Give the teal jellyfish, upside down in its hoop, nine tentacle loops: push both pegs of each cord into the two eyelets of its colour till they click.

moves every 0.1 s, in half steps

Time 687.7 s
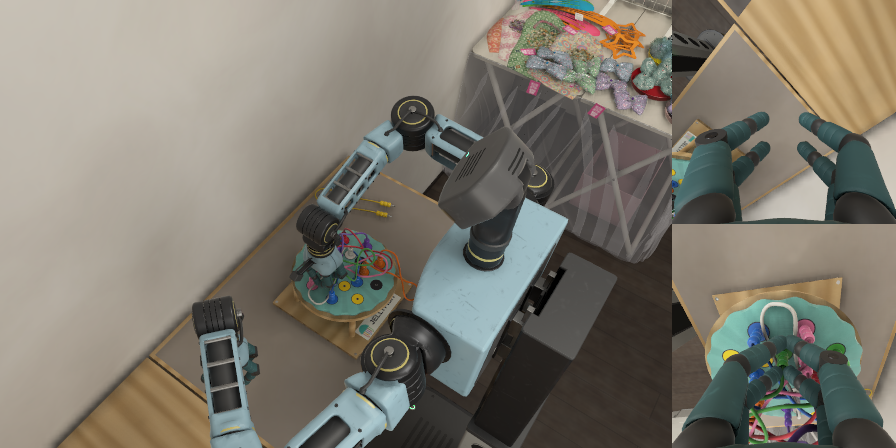C553 R495803445506600507427499568000t519497631i519507634m481506630r481492630e541729496 L450785378500600500402500481030t518523631i519477631m481477631r481523631e475732306

R502504502
hold
R504508500
hold
hold
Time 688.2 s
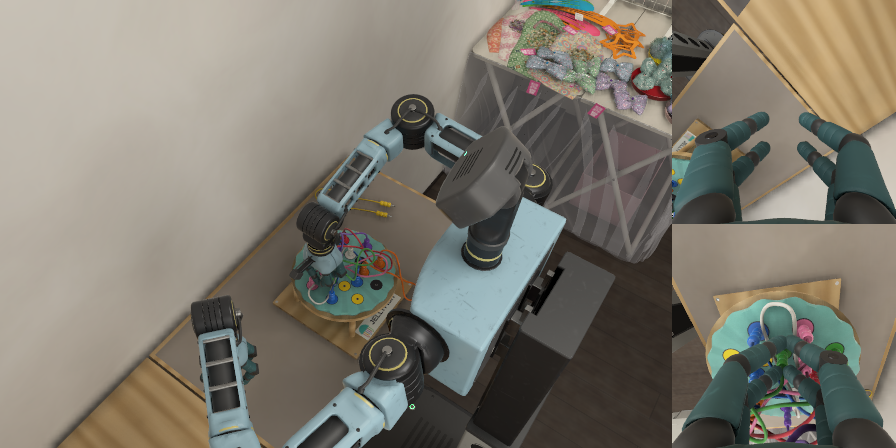C553 R495802446505600506427500568000t519497631i519507634m481506631r481491631e542729496 L450785378500600500402500481030t518523631i519477631m481477631r481523631e476732306

hold
hold
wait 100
R504504500
R504498502
R506498503
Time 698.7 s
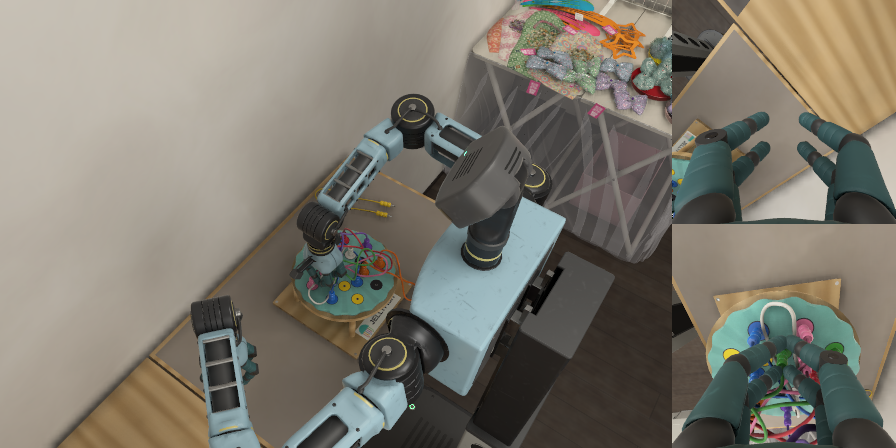C553 R495802446505600506427500568000t519497631i519507634m481506632r481491631e542728497 L450785378500600500402500481030t518523631i519477631m481477631r481523631e476732306

R508502503
R508514503
R506524503r500510496
R504528502
R504528502
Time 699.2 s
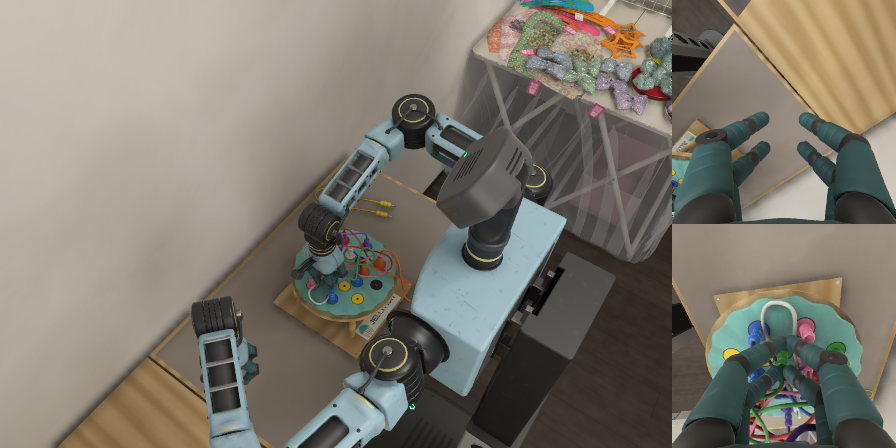C553 R495802446505600506427500568000t519497631i519507634m481505631r481491631e543729497 L450784378500600500402500481030t518523631i519477631m481477631r481523631e476732306

R502518502
R502506502
R502504502
hold
hold
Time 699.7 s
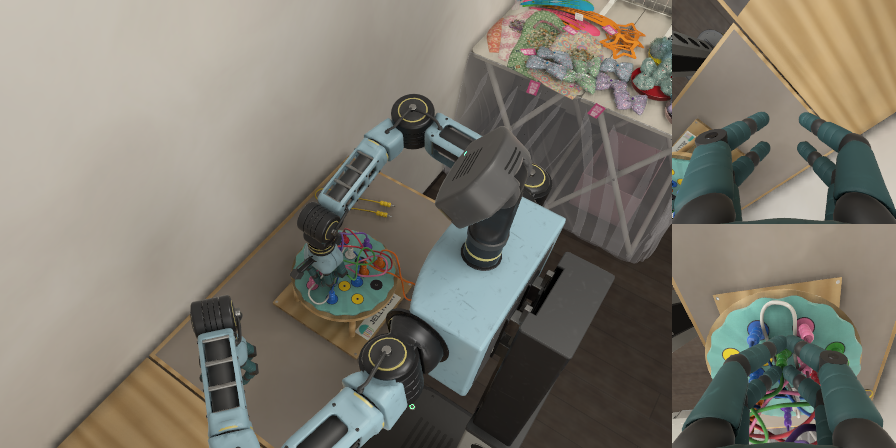C553 R495802446506600506427500568000t519497631i519507634m481506631r481491631e542729497 L450785378500600500402500481030t518523631i519477631m481477631r481523631e475732306

hold
hold
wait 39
R502502500t500507497i500486494m500490496r500510497
R502496498t500501498i500492495m500496497r500505498
R502492496t500493499i500502497m500504499r500498499
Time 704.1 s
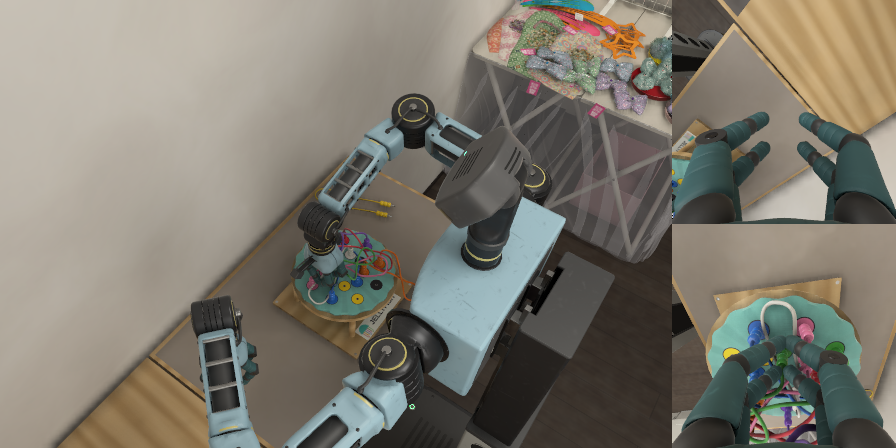C553 R495802446505600506427500568000t519495631i519507633m481507631r481491631e543729497 L450785378500600500402500481030t518523631i519477631m481477631r481523631e476732306

R501490494t500489500i500507498m500509500r500494500
Ri500508499m500509500r500493500
R502492496m500509500r500494500
Rm500507500r500496500
hold
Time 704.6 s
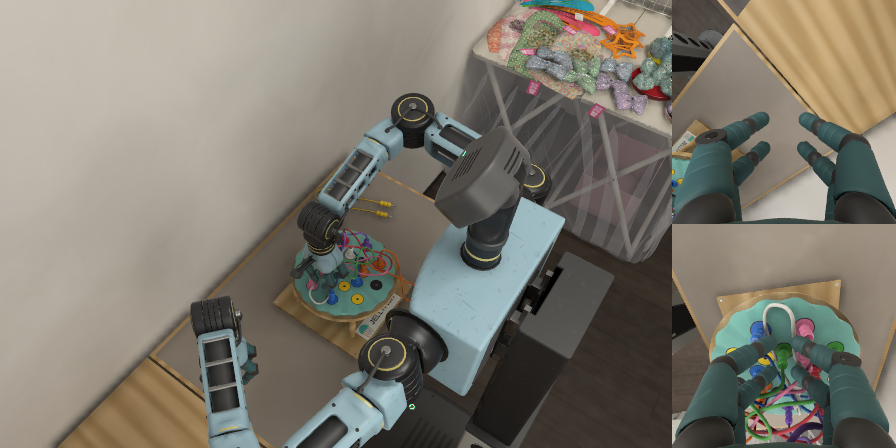C553 R495801445505600506427500568013t519485632i519515632m481516631r481484631e542728497 L450785378500600500402500481030t518523631i519477631m481477631r481523631e476732306

hold
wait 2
R504502500
R504504500t500506500i500494500m500497501r500504501
Rm500496500r500504500
Rt500506499i500494499m500496500r500505500
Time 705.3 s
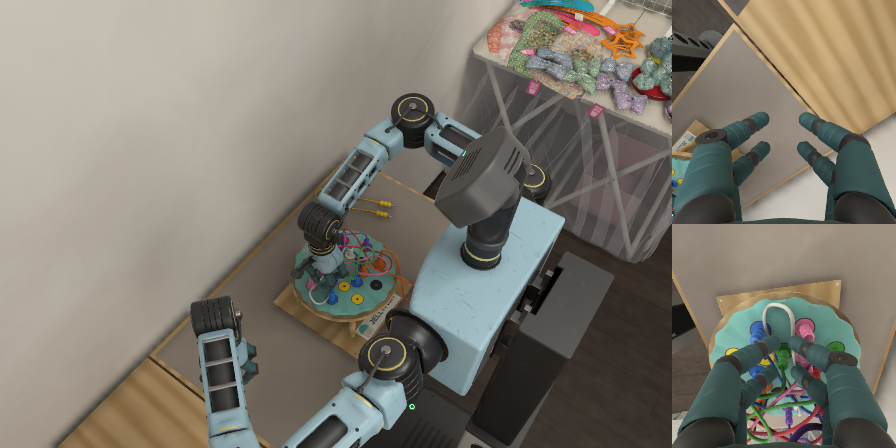C553 R495801445505600506427500568005t519490632i519511632m481514631r481486631e542728497 L450785378500600500402500481030t518523631i519477631m481477631r481523631e476732306

R504502500t500506500i500494500m500495500r500506500
Rt500506500i500494500m500495500
Ri500495500r500505500
Rt500506499i500494499m500495500r500506500
Ri500492499m500495500r500506500
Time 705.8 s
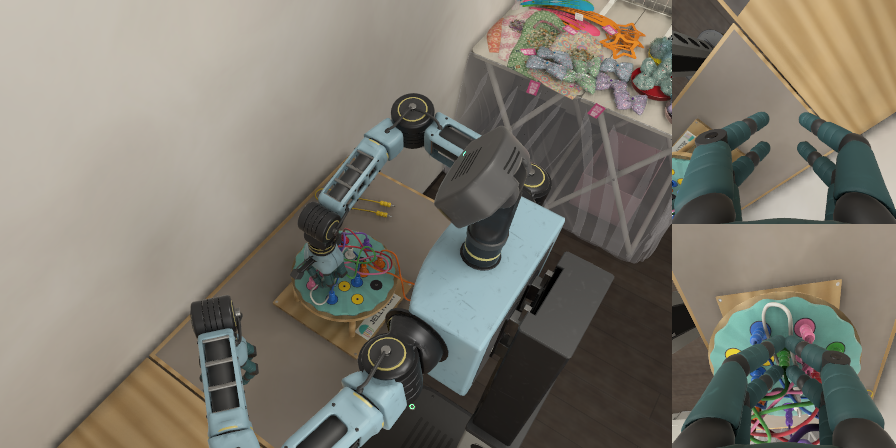C553 R495801445505600506427500568000t519495632i519508633m481510631r481492632e542728497 L450785378500600500402500481030t518523631i519477631m481477631r481523631e476732306

Rm500495500r500506500
R502506500498500502500m500494499r500507499
R502514500496500503500t499503499i500494498m500497499r500506499
R502526500t499512494i500481490m500484492r500516491
R502536500t500517490i500474484m500476487r500523486
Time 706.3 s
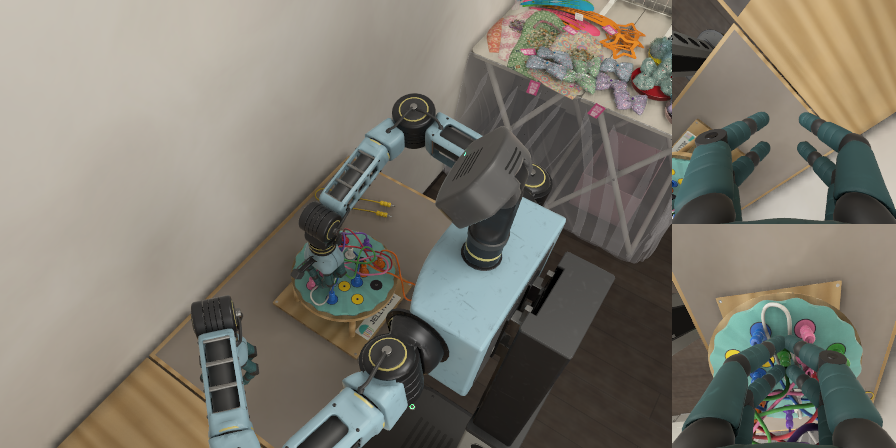C553 R495802445504600505427500568000t518495632i519506633m481510632r481494632e543729497 L450785378500600500402500481030t518523631i519477631m481477631r481523631e476732306

R500538500t500513494i500480490m500482492r500517491
Rt500509496i500486494m500488496r500511495
R502514502m500489496
R502500502498500502500
R502496502
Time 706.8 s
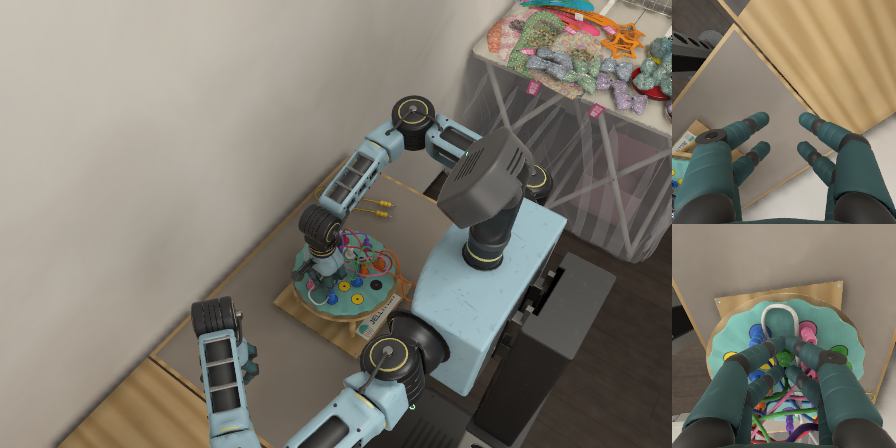C553 R495803445504600505427500568000t519496632i519507633m481509631r481493631e542730497 L450785378500600500402500481030t518523631i519477631m481477631r481523631e475732306

hold
Ri500485493r500513495
Rt500510495i500484492m500487495r500514494
Rt500511495i500483491m500486494r500515493
Rt500512494i500482490m500485493r500516492
Ri500480490m500483492r500518492
Rt500513494i500479490m500482492r500519491
Rt500514493i500478488m500481491r500520490
Rt500515493i500477488m500480490r500521489
Rt500516492i500476486m500479489r500522488
Rt500516491i500474485m500477488r500524487
Rt500517491i500473484m500476487r500525486
Rt500518490i500472483m500475486r500526485
Ri500471482m500474485r500527484
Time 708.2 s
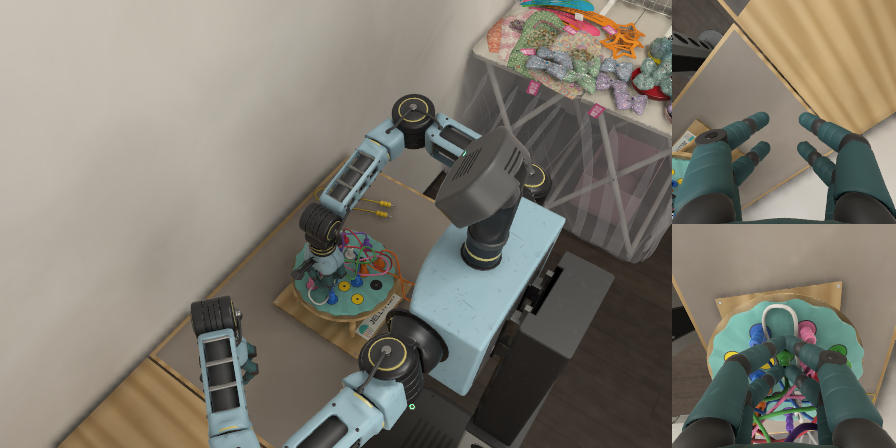C553 R495803445504600504427500568000t519497632i519506633m481508631r481494632e543729497 L450785378500600500402500481030t518523631i519477631m481477631r481523631e476732306

Rt500519489i500470481m500473484r500528483
Rt500520489i500469480m500473484r500528483
Rt500520488i500468479m500472483r500529482
Rt500521488i500467478m500471482r500530481
Rt500522487i500466477m500470481r500531480
Rt500518489i500470481m500475485r500526484
Rt500514493i500476487m500481490r500521489
Rt500510495i500482491m500487494r500514493
Rt500508497i500486494m500491496r500511495
Ri500485493m500490496
Rt500510496i500484492m500489495r500513494
Rt500511495i500483491m500487494r500514493
Rt500512494i500481490m500486493r500516492
Ri500480490m500485493r500517492
Rt500513493i500479489m500484492r500518491
Rt500514493i500478488m500482491r500519490
Rt500514492i500476487m500481490r500520489
Rt500515492i500475486m500480489r500521488
Rt500516491i500474485m500479488r500523487
Ri500473484m500478488r500524487
Rt500515492i500475486m500480489r500521488
Rt500511495i500481491m500486494r500515493
Rt500508496i500486493m500491496r500511495
Ri500485493m500490496
Rt500509496i500483492m500489495r500513494
Rt500510495i500482491m500487494r500514493
Rt500511494i500481490m500486493r500516492
Rt500512494i500480490m500485493r500517492
Rt500513494i500478489m500484492r500518491
Rt500514493i500477488m500482491r500519490
Ri500476487m500481490r500520489
Rt500515492i500475486m500480489r500522488
Rt500516491i500474485m500479488r500523487
Rt500517491i500473484m500478487r500524486
Ri500472483m500477487r500525486
Rt500513494i500477488m500482491r500519490
Rt500509496i500484492m500489495r500513494
Rt500508497i500486493m500491496r500511495
Rt500509496i500485493m500490496r500512495
Ri500483492m500488495r500513494
R502500502t500507496i500486493m500491496r500511495
R502498502t500499498i500495496m500498498r500502497
R502494502t500491499i500505497m500505499r500494499
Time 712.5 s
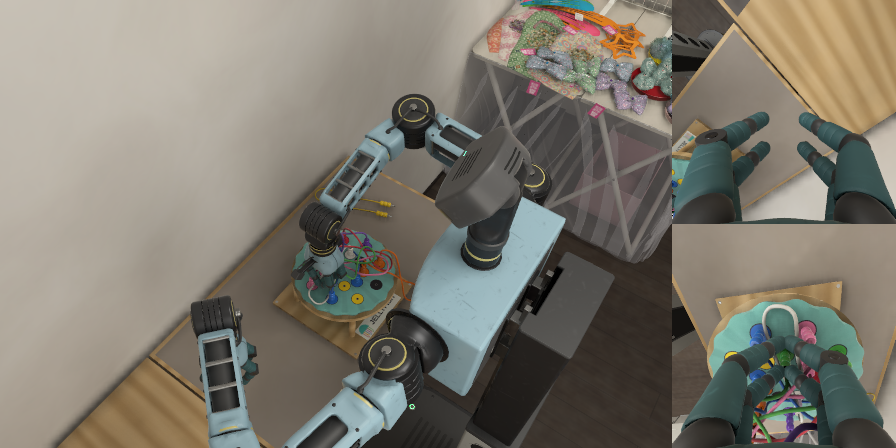C553 R495803445504600504427500568000t519495631i519507632m481508631r481493632e543729498 L450785378500600500402500481030t518523631i519477631m481477631r481523631e476732306

R502490500t500489499i500508498m500508500r500491499
R504488500m500508500r500491500
Rm500507500r500493500
Rm500505500r500495500
Rm500504500
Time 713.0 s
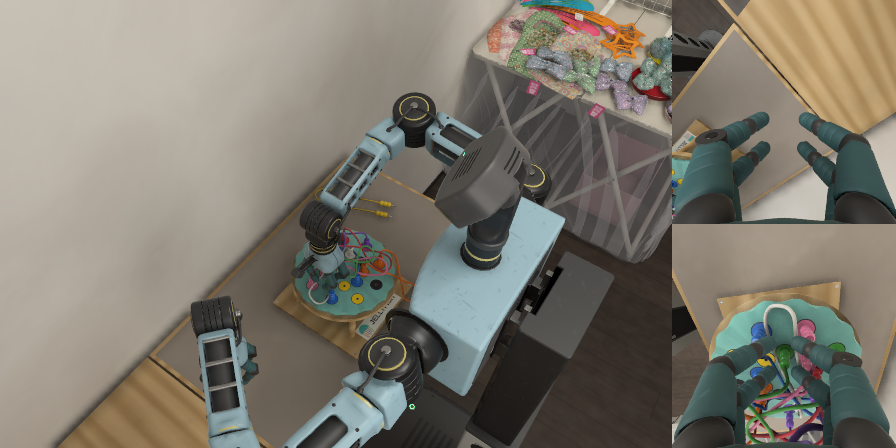C553 R495801445504600504427500568014t519485631i519515631m481516631r481484631e543729498 L450785378500600500402500481030t518523631i519477631m481477631r481523631e476732306

Rr500499500
Rm500502501r500501500
Rr500502500
R499490496m500501501
R491478489
R483460478m500500501
R474444469m500499500e477474471
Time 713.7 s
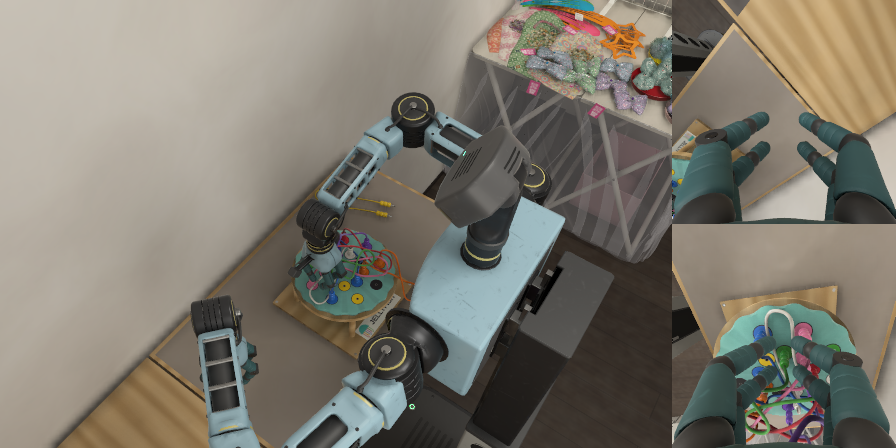C553 R493798443504600504427500568014t519485631i519515631m481517632r481485631e542728497 L450785378500600500402500481030t518523631i519477631m481477631r481523631e476732306

R467430460m500498500e471468460
R461418453e469462454
R459416453
R461418455
R470436464
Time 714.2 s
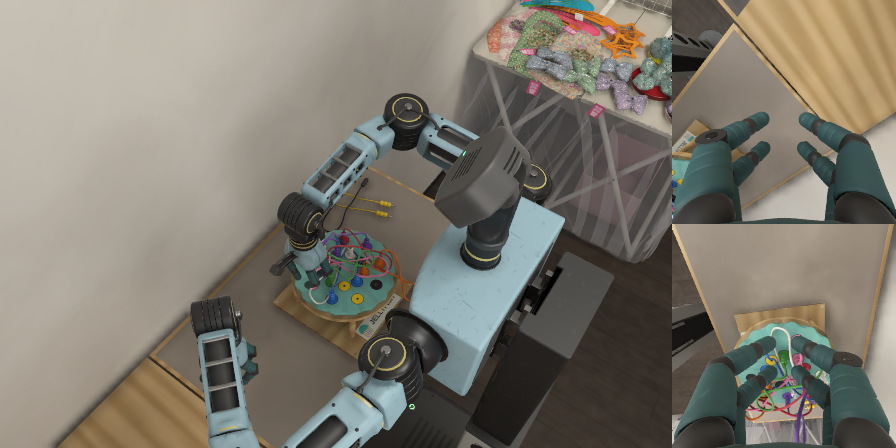C553 R485783434504600504427500568014t519484631i519515631m481516631r481485631e537721488 L450785378500600500402500481030t518523631i519477631m481477631r481523631e476732306

R485460478
hold
hold
hold
R502498500
hold
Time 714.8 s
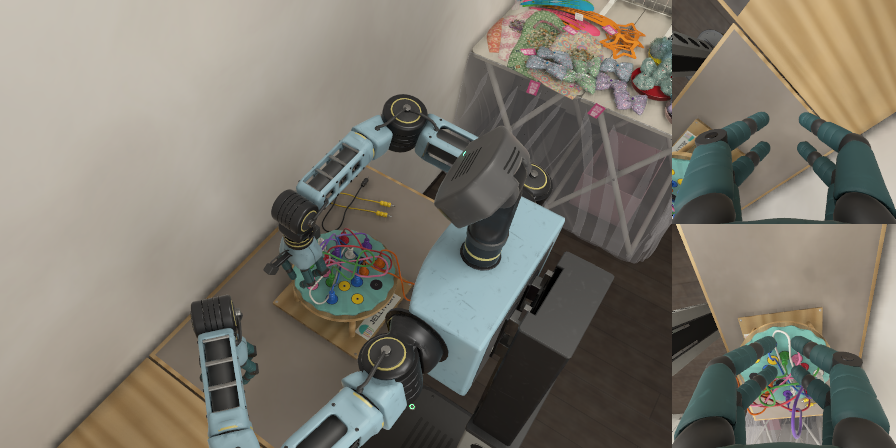C553 R483779432504600504427500568014t519484631i519515631m481516631r481485631e535719485 L450785378500600500402500481030t518523631i519477631m481477631r481523631e476732306

R502482500
R504458502498504502500
R506430515498514504500
R510412533495526505500
R515414556493538507500
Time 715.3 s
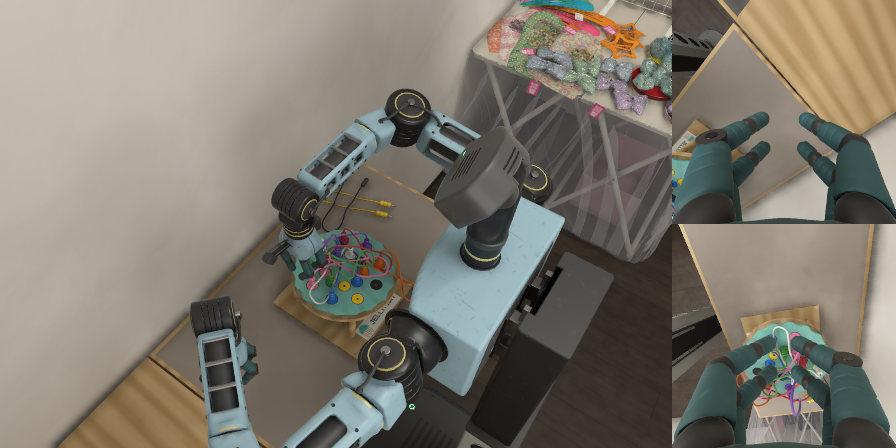C553 R484771434502600503431500572014t519484631i519515631m481516631r481485631e537716487 L450785378500600500402500481030t518523631i519477631m481477631r481523631e476732306

R519432575493546509500
R525456590493550509500
R526478596493550511500
R528494600495550511500
R530506600495550511500
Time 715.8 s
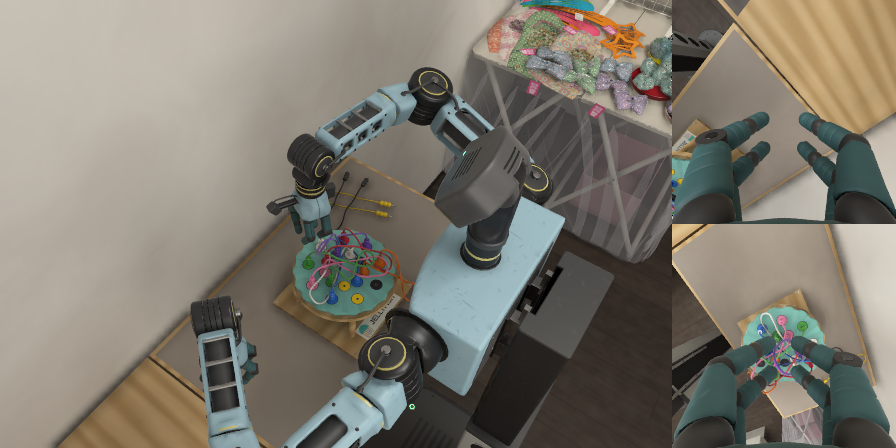C553 R487762450495600498457500590014t519484631i519515631m481516631r481485631e549713500 L450785378500600500402500481030t518523631i519477631m481477631r481523631e476732306

R530512600497552512500
R532516601497552512500
R532518601497552512500e579510548
R532518601499552512500
R532516599501550512500
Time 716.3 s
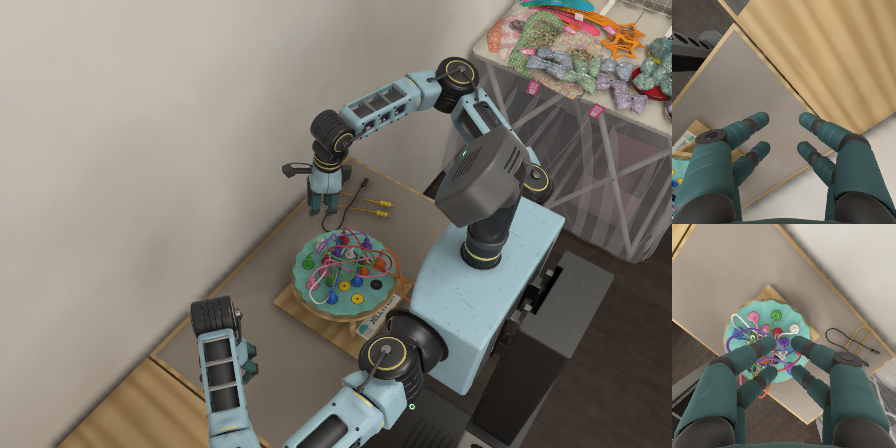C553 R492765470486599498490500599014t519484631i519515631m481516631r481485631e565715511 L450785378500600500402500481030t518523631i519477631m481477631r481523631e476732306

R532518599501550512500
R534518599503550512500
R534518599503552512500
R534518599503552512500
R534516597504552513500
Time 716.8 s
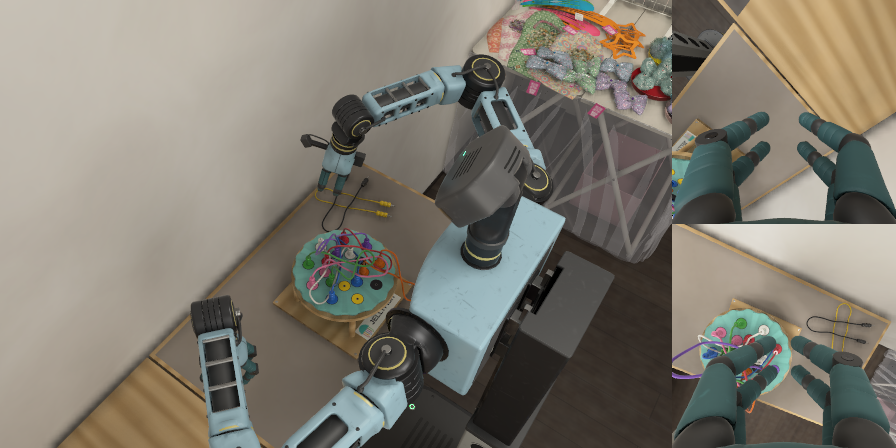C553 R498768489478597505524500597014t519484631i519515631m481516631r481485631e580718517 L450785378500600500402500481030t518523631i519477631m481477631r481523631e476732306

R534518597506552513500
R535518595506550513500
R535518595506552513500e558510505
R535518595509550511500
R535518595509552511500
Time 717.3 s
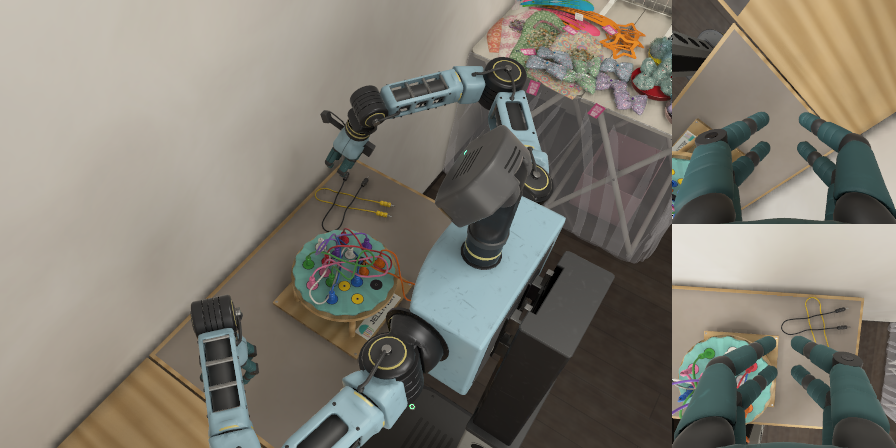C553 R503772506474595515553501585014t519484631i519515631m481516631r481485631e593721519 L450785378500600500402500481030t518523631i519477631m481477631r481523631e476732306

R535516595509552509500
R537518593511552509500
R537518593511550509500
R535520591511550507500
R535522591511552507500
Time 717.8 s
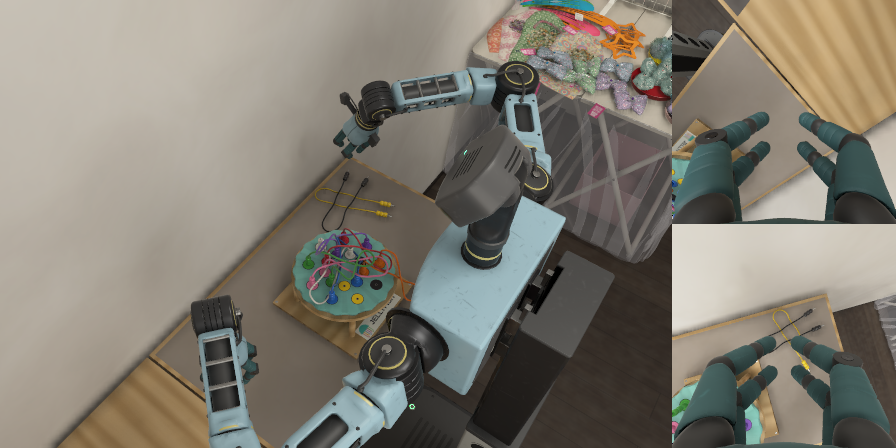C553 R510775525475592530578501562014t519484631i519515631m481516631r481485631e600724519 L450785378500600500402500481030t518523631i519477631m481477631r481523631e476732306

R534528587513552506500
R532536585513552506500
R531546576515552506500
R528556570516550504500
R525568558514550504500e473514503
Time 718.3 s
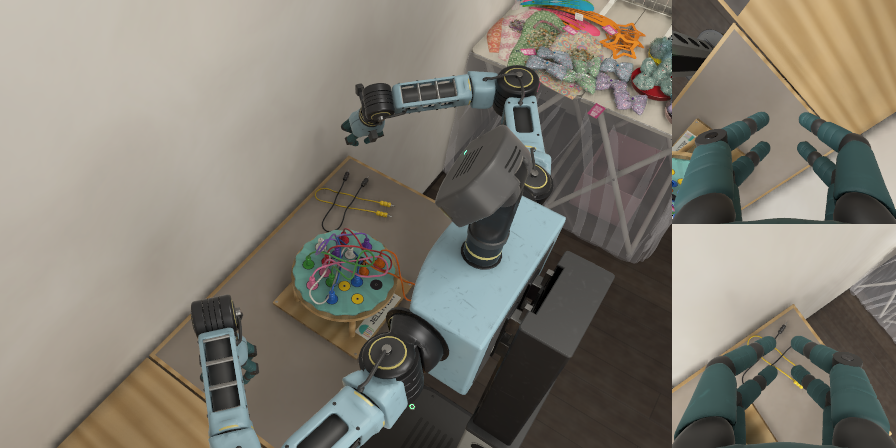C553 R516783543486588545596500529014t519484631i519515631m481516631r481485631e600727519 L450785378500600500402500481030t518523631i519477631m481477631r481523631e476732306

R520578547514550502500
R516586532514552502500
R514590520516552500500
R509594509516552500500
R506594501514550500500
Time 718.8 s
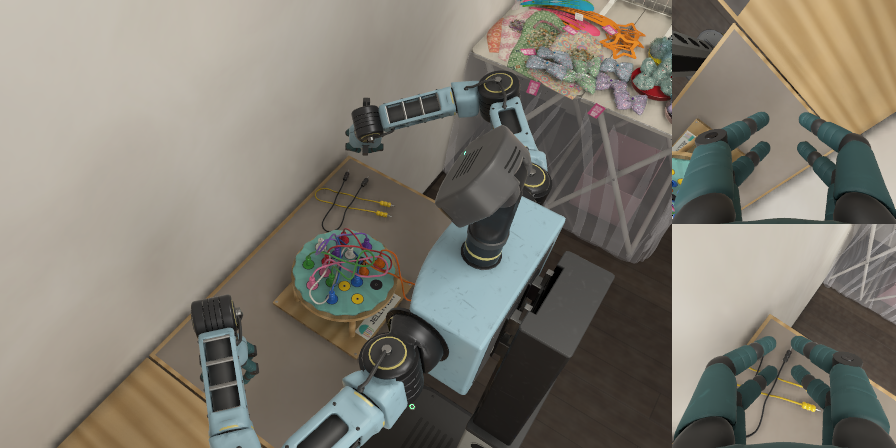C553 R520799550503583555600500495014t519484631i519515631m481516631r481485631e592732519 L450785378500600500402500481030t518523631i519477631m481477631r481523631e476732306

R504596497514550498500
R505596495514550498500
R505598495513548496500
R503600494513546496500
R503594494510538497500
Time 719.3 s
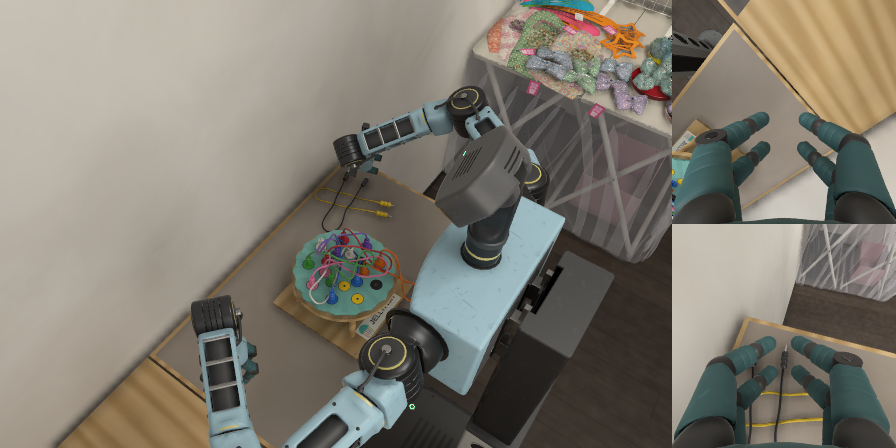C553 R521818550524578558593499462014t519484631i519515631m481516631r481485631e576741517 L450785378500600500402500481030t518523631i519477631m481477631r481523631e476732306

R503584494508528499500
R502560496
R502534498502508500500
hold
R502504498
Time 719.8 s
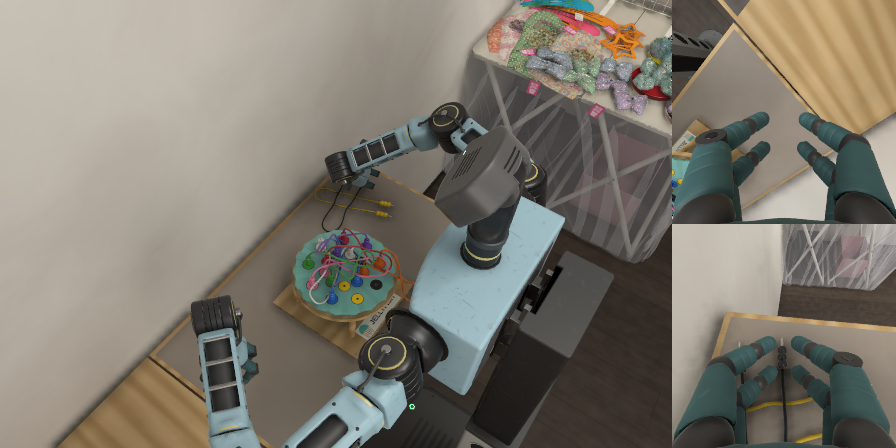C553 R521830550532576557587500451014t519484631i519515631m481516631r481485631e569748513 L450785378500600500402500481030t518523631i519477631m481477631r481523631e476732306

hold
hold
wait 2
R498512500504498497500
R496524500509496495500
R494530497511496495500
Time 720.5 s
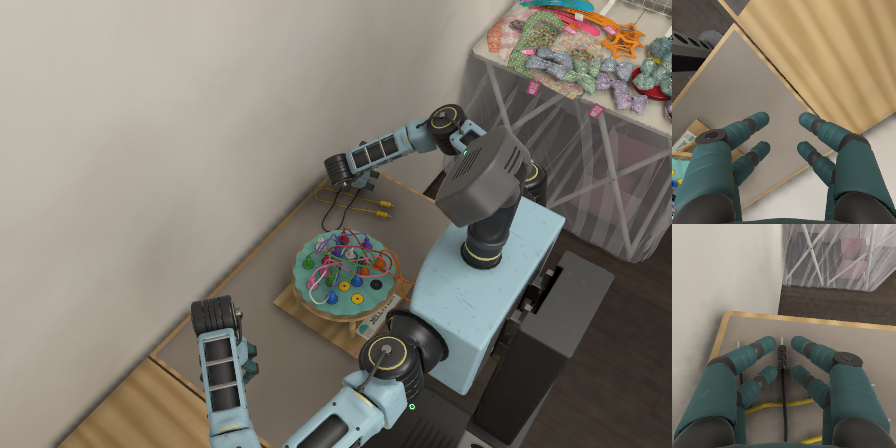C553 R521831550533574558587500451014t519484631i519515631m481516631r481485631e567750512 L450785378500600500402500481030t518523631i519477631m481477631r481523631e476732306

R496528498
R500522498
R502516500
hold
hold
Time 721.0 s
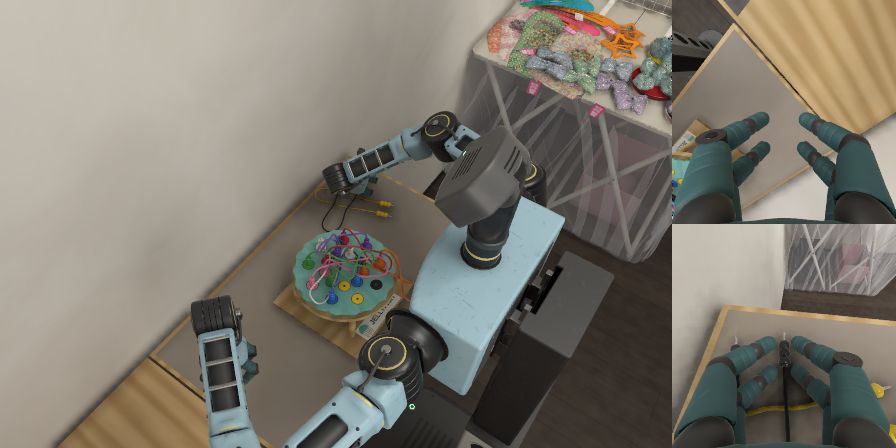C553 R520835550533572561588500452014t519484631i519515631m481516631r481485631e565752510 L450785378500600500402500481030t518523631i519477631m481477631r481523631e476732306

hold
Rt500504500i500495500m500494500r500504500
hold
Rt500504500r500504500
Rt500504500i500495500m500493499r500504500
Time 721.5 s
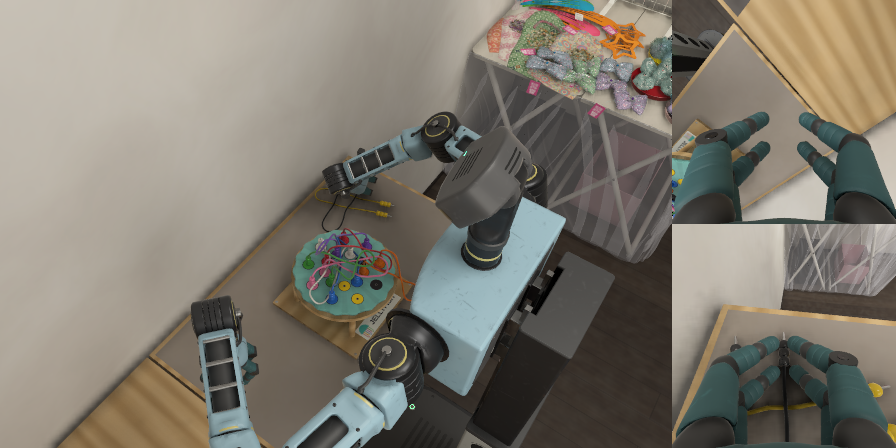C553 R520835550533572561588500452006t519488631i519511631m481513632r481488631e565753510 L450785378500600500402500481030t518523631i519477631m481477631r481523631e476732306

Rt500504500i500495500m500493499r500504500
Rt500504500i500495500r500504500
Rt500504500i500496500m500494499r500504500
Rt500504500i500495500m500494499r500505500
Rt500505500i500495500m500493499r500505500
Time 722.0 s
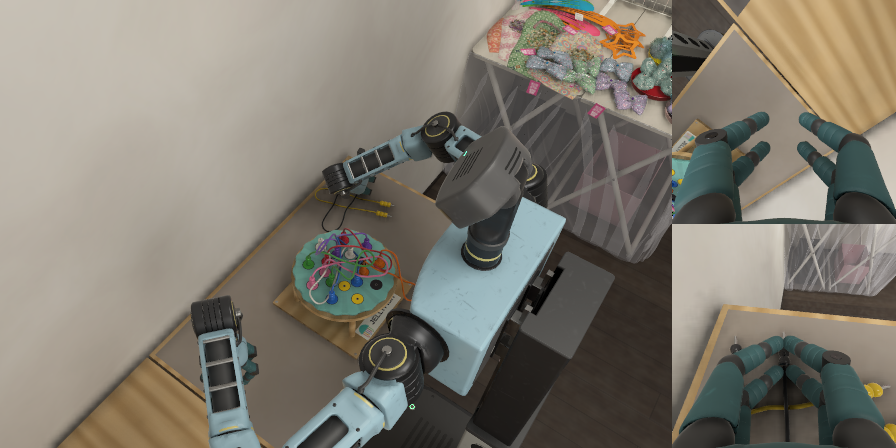C553 R520835550533572561588500452000t519492631i519506631m481510632r481491631e565753510 L450785378500600500402500481030t518523631i519477631m481477631r481523631e476732306

Rt500505500i500494500m500493499r500506500
R502502500t500506500i500494499m500492499r500507499
Rt500504498i500492497m500492497r500507497
R504498502500498500500t500512494i500481490m500481491r500517491
R504480502498494502500t500519489i500470482m500470483r500528483
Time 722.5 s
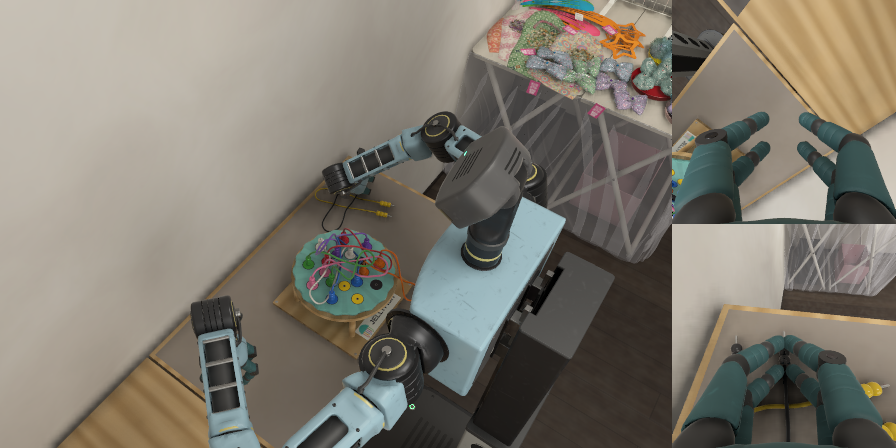C553 R520835549533572561588500452000t519494632i519506633m481510633r481492633e565752510 L450785378500600500402500481030t518523631i519477631m481477631r481523631e476732306

R504454502496488503500t500524486i500464475m500464476r500535476e527460524
R502428502491476505500m500464476
R504414502487464506500t500523486
R504410502483456506500
R504416502481456506500
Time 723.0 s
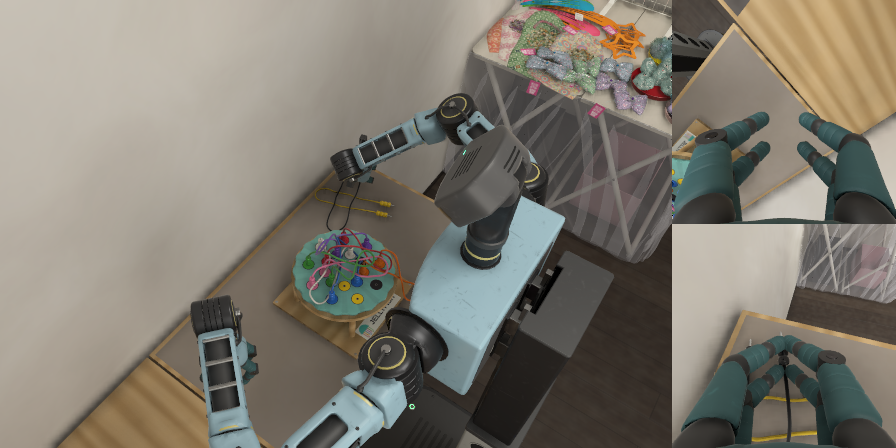C553 R520823550521576561595500468000t519496631i519505633m481509633r481493633e575742516 L450785378500600500402500481030t518523631i519477631m481477631r481523631e476732306

R502440502485466504500
hold
hold
hold
hold
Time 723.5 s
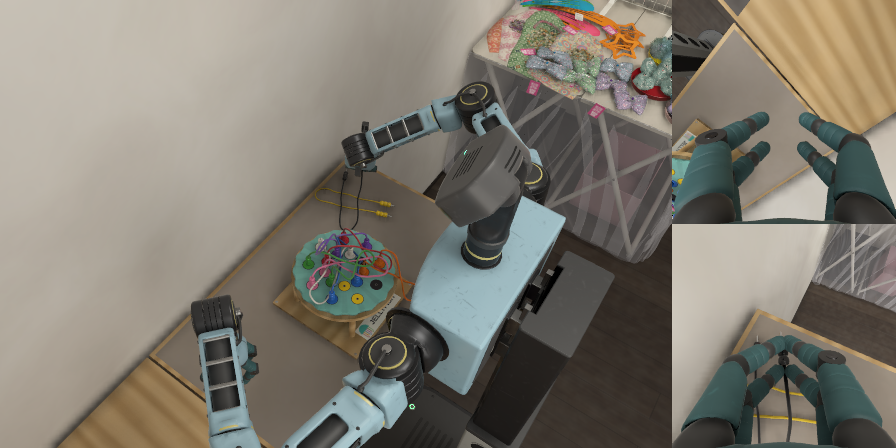C553 R520816550510580558598500482000t519496631i519505633m481509633r481493633e583738518 L450785378500600500402500481030t518523631i519477631m481477631r481523631e476732306

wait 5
R500500498
hold
hold
hold
R502498500
hold
hold
hold
hold
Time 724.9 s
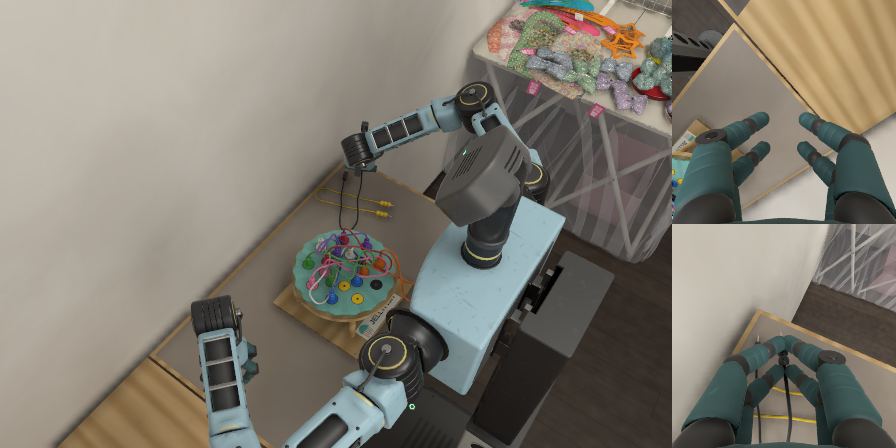C553 R519816550510581558598500482000t519496631i519505633m481509633r481493633e582738518 L450785378500600500402500481030t518523631i519477631m481477631r481523631e476732306

hold
hold
hold
hold
hold
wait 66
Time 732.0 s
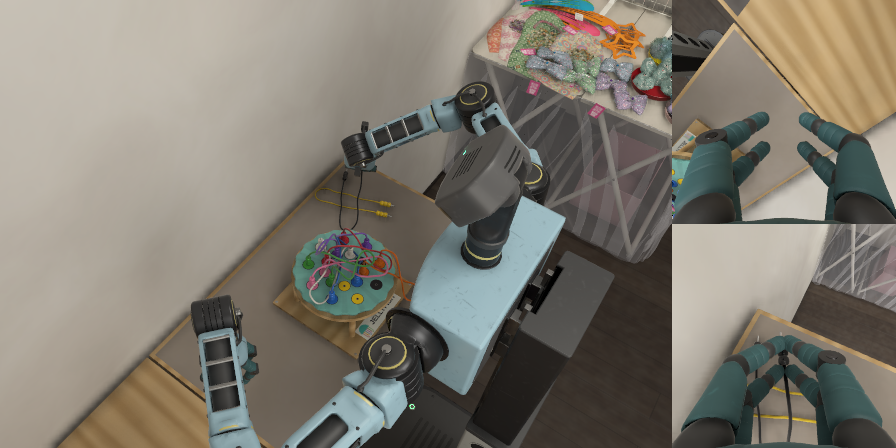C553 R519816550510581558598500482000t519496631i519505633m481509633r481493633e582738518 L450785378500600500402500481030t518523631i519477631m481477631r481523631e476732306

hold
hold
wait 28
R510480487496502500500
R518460472492506501500
R527436457481516504500
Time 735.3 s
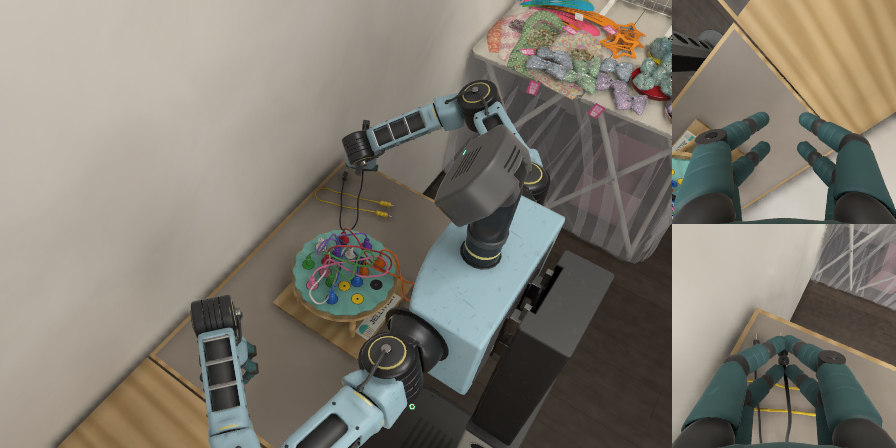C553 R520813548511582556598500480000t519496631i519505633m481509633r481493633e584737518 L450785378500600500402500481030t518523631i519477631m481477631r481523631e476732306

R535420444473524507500
R541414432467530510500
R544418423462534511500
R545430413462536513500
R546440403462536513500
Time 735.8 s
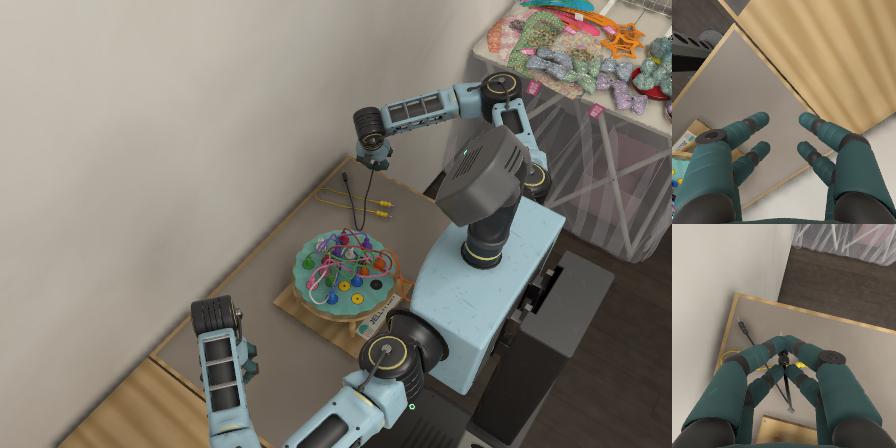C553 R528798534513593535592502461000t519496631i519505633m481509633r481493633e594732519 L450785378500600500402500481030t518523631i519477631m481477631r481523631e476732306

R545456393462534515500
R546470387462534517500
R545482383463534520500
R545490379463536522500
R543494376465536522500
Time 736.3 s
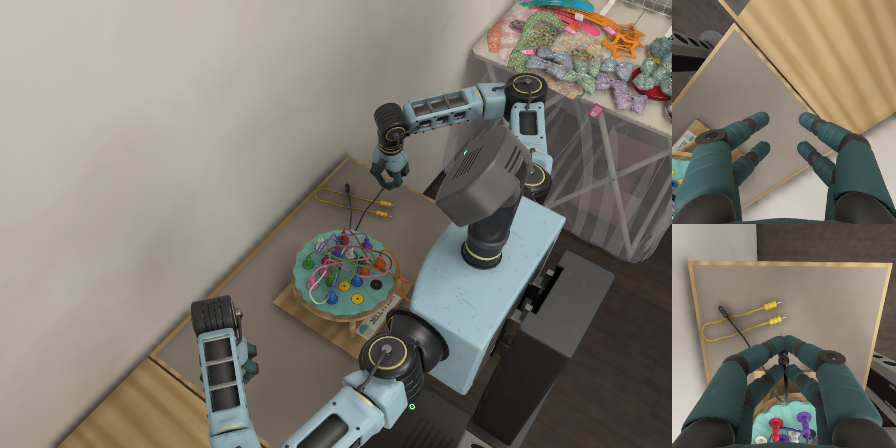C553 R535794514507599513582502443000t519496631i519505633m481509633r481493633e607731518 L450785378500600500402500481030t518523631i519477631m481477631r481523631e476732306

R543496376465536524500
R541496378469534524500
R539496384471530523500
R535496399478524517500
R526498419484516512500
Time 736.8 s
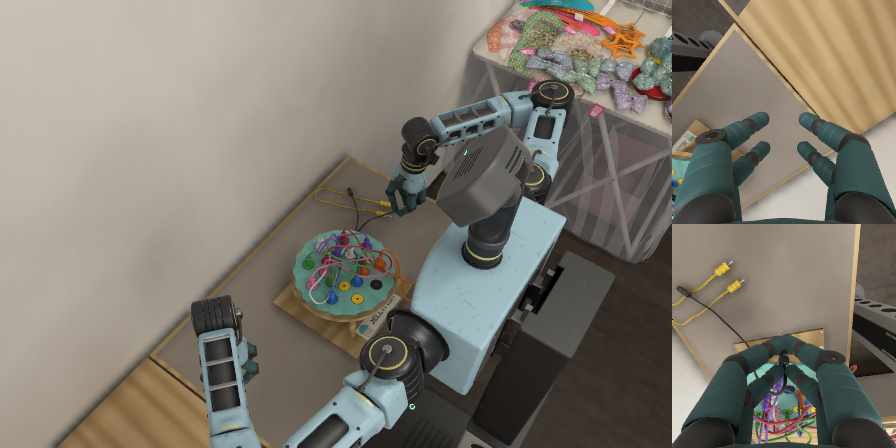C553 R543793490491599493567501426000t519496631i519505633m481509633r481493633e620732514 L450785378500600500402500481030t518523631i519477631m481477631r481523631e476732306

R517498448
hold
hold
R503500494498500500500
hold
hold
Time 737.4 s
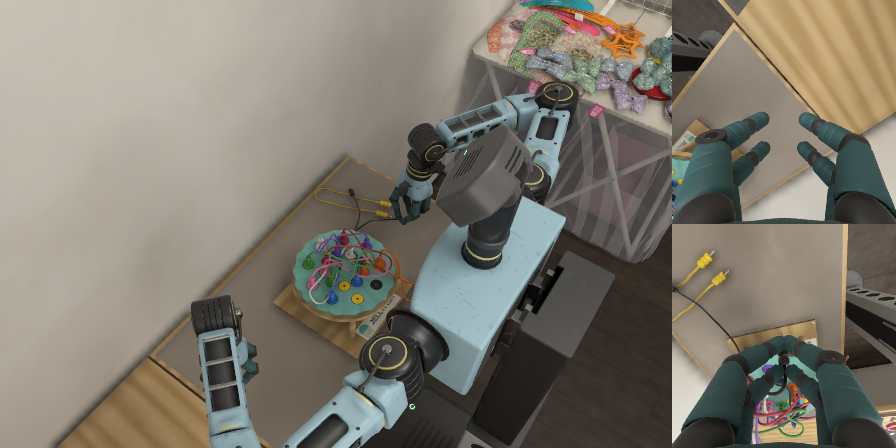C553 R544793485489599490566500424000t519496631i519505633m481509633r481493633e623732513 L450785378500600500402500481030t518523631i519477631m481477631r481523631e476732306

hold
R502498500
hold
hold
hold
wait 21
